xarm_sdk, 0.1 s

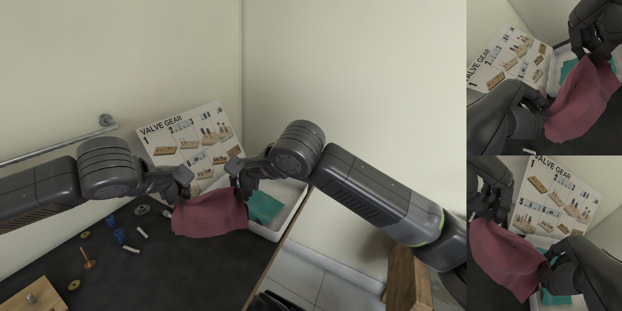R 565 63 171, 6 15 -99, 82 56 13, 0, tips 20 53 119, 21 65 126, 5 38 121, -12 49 122, -28 52 109. L 520 198 169, 14 -7 -99, -99 2 -14, 0, tips 15 -58 116, 24 -61 126, 3 -61 124, -13 -55 122, -28 -58 109. Base. Head 9 20. Camera 164 15 503, 87 14 -48, 15 -99 -2
right.set_servo_cartesian([565.0, 62.6, 170.8, 172.4, -5.3, 125.4])
right.set_gripper_position(0)
right.move_thumb(20.3, 53.1, 118.9)
right.move_index(20.5, 65.5, 125.5)
right.move_middle(4.9, 38.2, 120.6)
right.move_ring(-12.4, 49.2, 121.9)
right.move_little(-27.8, 51.6, 109.1)
left.set_servo_cartesian([519.7, 198.4, 169.4, -172.1, -3.8, -91.9])
left.set_gripper_position(0)
left.move_thumb(15.0, -58.1, 116.4)
left.move_index(24.2, -61.2, 126.3)
left.move_middle(2.9, -61.4, 124.3)
left.move_ring(-12.7, -55.0, 122.0)
left.move_little(-27.8, -57.7, 109.1)
base.move(0.0, 0.0, 0.0)
head.move(8.5, 20.1)

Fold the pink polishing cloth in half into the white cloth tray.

right.set_servo_cartesian([558.6, 79.0, 171.6, 172.5, -5.3, 127.9])
right.move_thumb(21.4, 79.4, 99.3)
right.move_index(19.7, 40.8, 115.4)
right.move_middle(5.4, 34.4, 117.4)
left.set_servo_cartesian([508.7, 213.2, 169.0, -172.1, -3.9, -89.9])
left.move_thumb(20.6, -79.2, 101.3)
left.move_index(19.6, -33.9, 114.0)
left.move_middle(4.5, -51.9, 120.5)
left.move_ring(-12.7, -54.9, 122.0)
left.move_little(-27.7, -57.6, 109.1)
base.move(2.3, 2.9, -1.6)
